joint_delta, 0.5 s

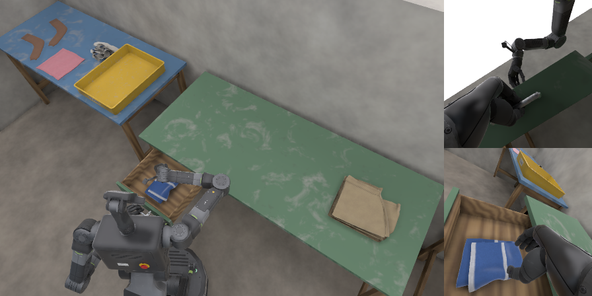R joints 91 33 -83 120 51 -74 63, 471 -14 833, 1 5 -100, 88 46 4, 46, tips 15 17 124, 21 77 125, 4 78 126, -12 78 122, -27 80 109. L joints -28 19 -6 115 -33 45 45, 310 103 714, 67 -66 -34, -24 24 -94, 0, tips 15 -39 123, 21 -48 125, 5 -44 121, -12 -47 121, -27 -46 108. Torso joints 171. Base. Camera -380 -519 2458, 55 8 -83, 6 -100 -6

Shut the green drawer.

R513563525550507485509540t500477500i500522500m500523500r500521500l500516497 L501501500501500497501500t503468484i497520490m500502499r500500500l501503499 B500500500
